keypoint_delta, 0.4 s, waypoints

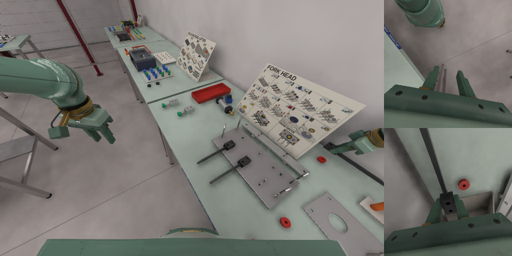R 646 494 306, -16 95 26, -87 -1 -49, 30. L -296 349 258, -1 100 -1, -99 -1 16, 43. Base. Head 0 49. Camera 555, 0 75 66, 100 0 0

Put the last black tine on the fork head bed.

R494357500474500485526500514 L500500500 B500500500
